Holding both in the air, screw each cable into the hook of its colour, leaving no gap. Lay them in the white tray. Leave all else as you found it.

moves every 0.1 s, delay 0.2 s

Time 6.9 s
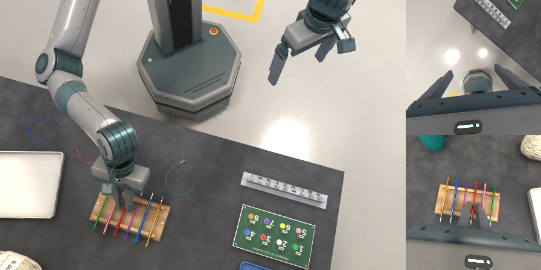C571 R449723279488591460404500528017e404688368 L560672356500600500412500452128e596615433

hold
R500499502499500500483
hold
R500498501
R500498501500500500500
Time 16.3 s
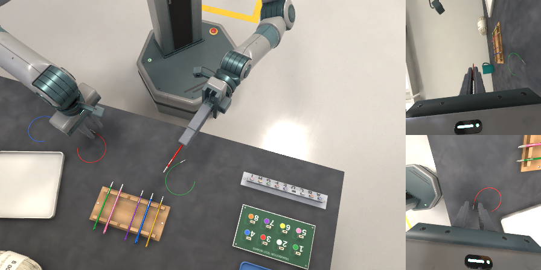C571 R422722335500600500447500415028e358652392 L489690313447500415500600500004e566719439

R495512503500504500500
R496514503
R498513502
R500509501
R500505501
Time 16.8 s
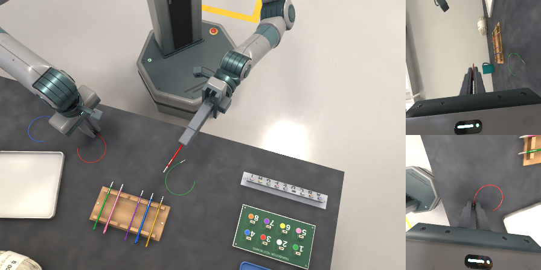C571 R420726336500600500444500417014e357652393 L489690313447500415500600500004e566719439

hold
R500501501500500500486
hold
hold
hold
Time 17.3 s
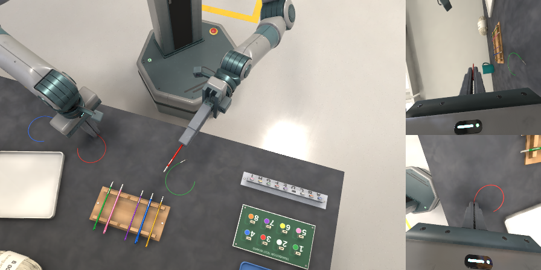C571 R420728336500600500443500418002e357653393 L489690313447500415500600500004e566719439

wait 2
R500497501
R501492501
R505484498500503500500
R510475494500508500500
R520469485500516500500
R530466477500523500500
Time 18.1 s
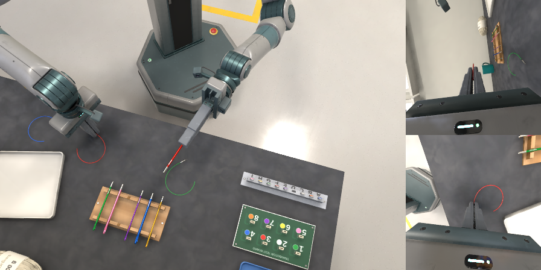C571 R421725335500600500442500418002e357652393 L489690313447500415500600500004e566719439

R541465467500531501500
R548466461500537501500e549490457 Le501498499
R553467457499542500500
R555467456499544500500
R556467455499544500500
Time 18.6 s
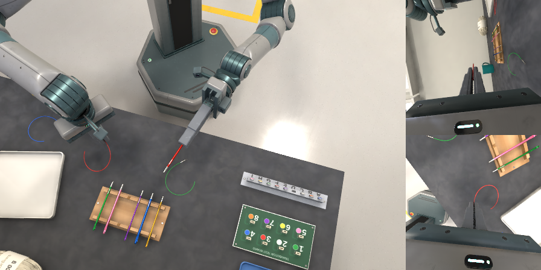C571 R434713324500600501416500445002e368651382 L489690313448500415500600500004e566719439

R556467455499544500500
R556468454499544500500 L501499503
R556468455499544500500e576482468 L502499504
R554470457499543500500e577481473 L503499505
R550471460498540501500e577481478 L503498506
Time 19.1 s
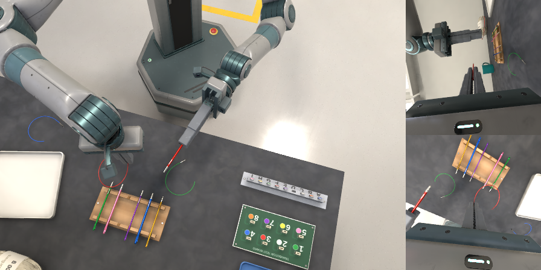C571 R456701305500600501400500502002e393645366 L489690313448500415500600500004e566719439

R541475467498533501500e567484485
R532480475498525500500 L500498503
R520487484498516500500 L498498499
R511493492499509500500 L497498497
hold
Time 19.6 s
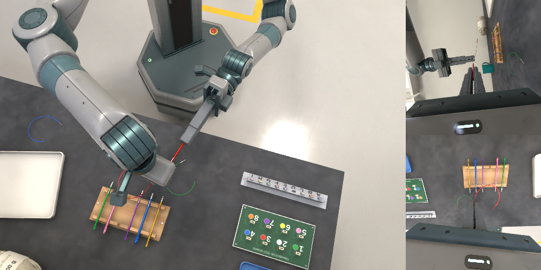C571 R473691291500600501412500548002e420638358 L490690314448500415500600500004e566719440

L499499499
R501498501
hold
hold
hold
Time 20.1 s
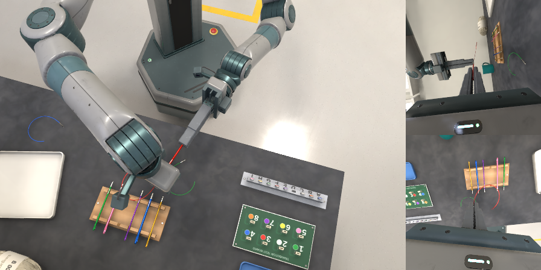C571 R475690289500600500415500552002e424637357 L489690313447500415500600500004e566719439

L499499501
L498499499
L498499498
L497498497
L497498497
L497498497
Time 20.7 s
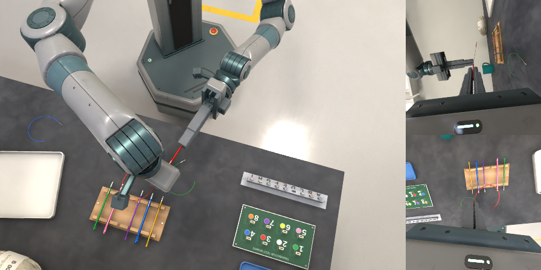C571 R475690289500600500415500552002e425637357 L489690312447500415500600500004e565718439

L498499497
L498499498
L498498499
L499498499
L499498499
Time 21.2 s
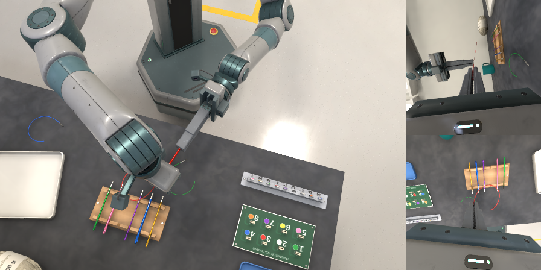C571 R475690289500600500415500552002e425637357 L488690310447500415500600500004e564717438

L499498499
L501499502
hold
hold
hold
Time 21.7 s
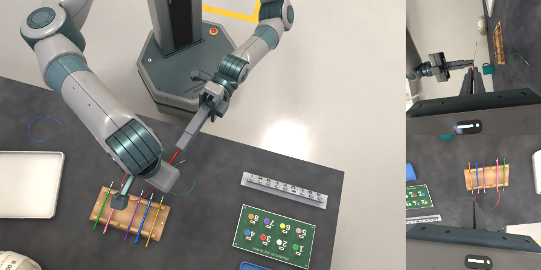C571 R475690289500600500415500552002e425637357 L487690310447500415500600500004e564717437

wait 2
L500498501488500480500
L500498501475500461500e509491495
L500498501465500445500e508492496
L500499502462500439500e504495497
L500499502460499436500e503495497
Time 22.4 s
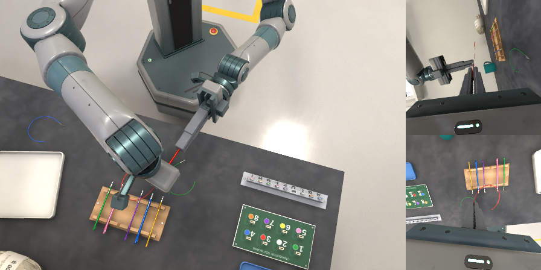C571 R475690289500600500415500552002e425637357 L488690310448500415516598490004e565716437

L500498502460500435500e503495497
L500498502460500435500e503495497
L500498502460500435500e504495497
L500499501460500435500e504495497
L500499501460500435500e504495497
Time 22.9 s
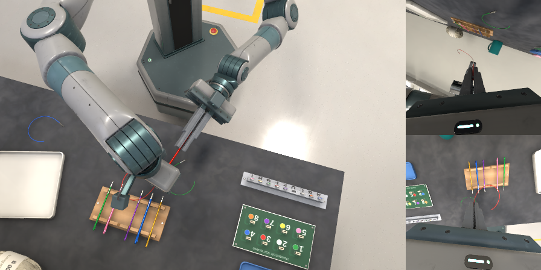C571 R475690289500600500415500552002e425637357 L488690310448500415579537451004e567715437

L500499501460500435500e503495497
L500499502460500435500e503495497
L500499502460500435500e504494497
L500498502460500435500e504494497
L501498501460500435500e504494497
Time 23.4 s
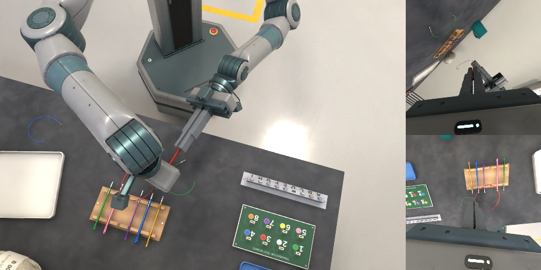C571 R475690289500600500415500552002e425637357 L488690310448500415567438459004e568714436

L500498501460500435500e503495497
L501499502460500435500e503495497
L500499502459500435500e503496498
L501498503459500435500e503496498
L501498503460500435500e503496498
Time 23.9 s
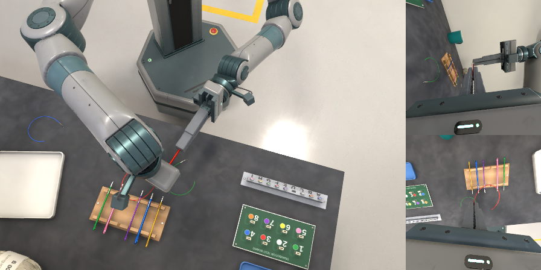C571 R475690289500600500415500552002e425637357 L488690310448500415489401507004e569712435

L501498503460499435500e503496498
L500498502462500438500e507491496
L500499502472500454500
L500498502483500473500
L501498502
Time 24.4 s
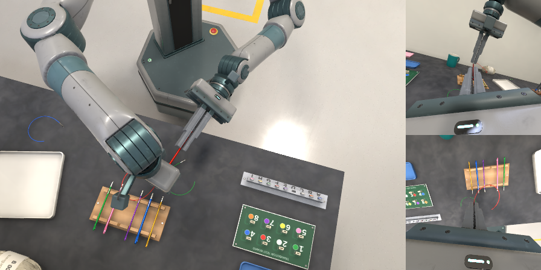C571 R475690289500600500415500552002e425637357 L488690311448500415422461548004e571711435

hold
hold
hold
L501499503500500501500
L502499504502500503500
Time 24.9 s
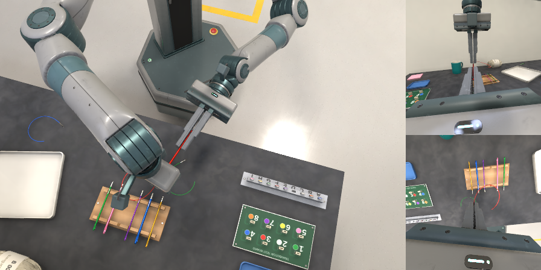C571 R475690289500600500415500552002e425637357 L488690311448500415415488552004e573710435

L503499505506500510500
L503499506511500519500
L503498505519500531500
L502498505526500542500
L501499504531500551500
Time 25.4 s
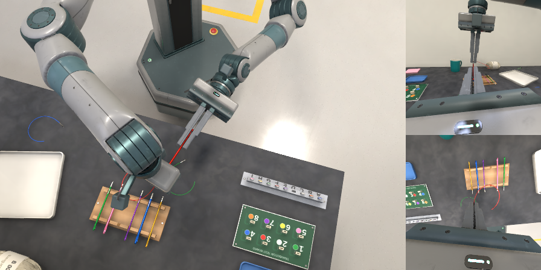C571 R475690289500600500415500552002e425637357 L489690312448500415418474551004e572712436

L500499503535500557500
L501498502537500561500
L501498502538500562500
L501499502538500562500e455518510
L501500502538499562500e470510507
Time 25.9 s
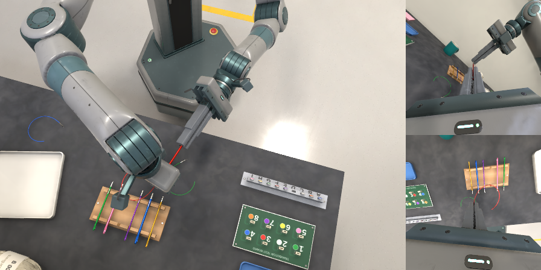C571 R475690289500600500415500552002e425637357 L489690312447500415463410523004e560721440

L501499502538499562500e485504503
L501499502538499562500e496500501
L500498502538500563500e501499499
L500498502538500563500e503498498
L501498502538500563500e504498498
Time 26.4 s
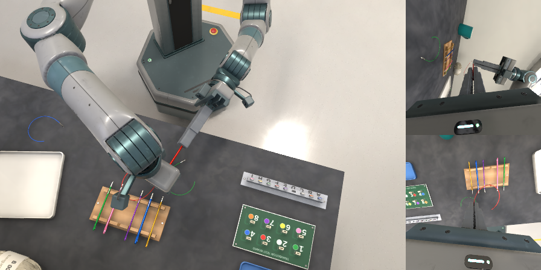C571 R475690289500600500415500552002e425637357 L489690313448500415544414473004e549726443

L501498502538500563500e504498498
L501498502538500563500e504498498
L500499502538500563500e499499499
L500499502538500563500e497500499
L500499502538500563500e497499499
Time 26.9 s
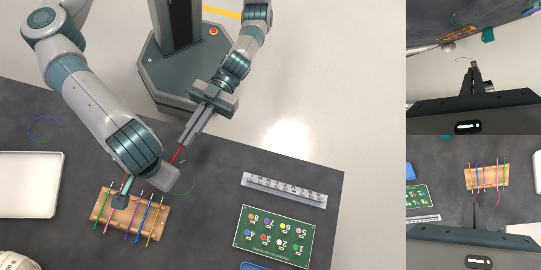C571 R475690289500600500415500552002e425637357 L489690313448500415585498448004e549726443

L501498502538500563500e500499499
L501498502538500562500e502498498
L501499502536500558500e504498498
L501499502532501552500e501498498
L500498502526500542500e499499499
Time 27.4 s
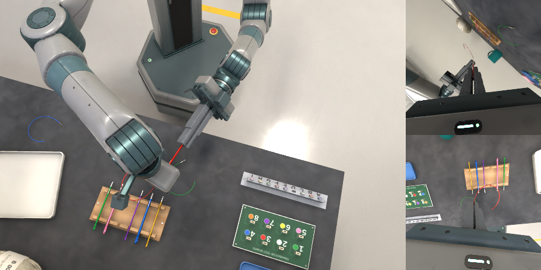C571 R475690289500600500415500552002e425637357 L489690313448500415548583471004e549726444

L500498502519500532500e499499499
L500498502512500520500
hold
hold
hold
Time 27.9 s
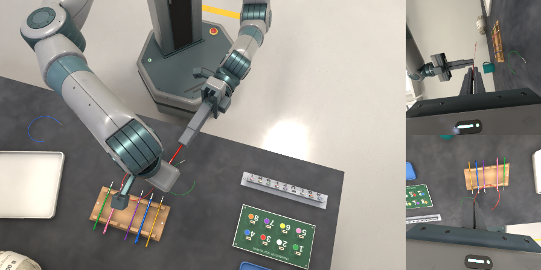C571 R475690289500600500415500552002e425637357 L489690313448500415502600499004e548726444

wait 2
L500498500
L499498499
L499498497
L498498496e504493494
L498498496e508492493
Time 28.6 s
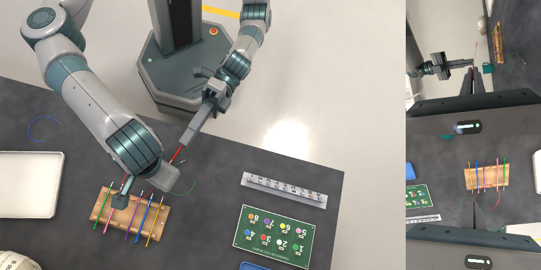C571 R475690289500600500415500552002e425637357 L489690313448500415500600500004e548726443

L498499497e510491493
L498500498e509493494
L498499498
L498498499
L498498499
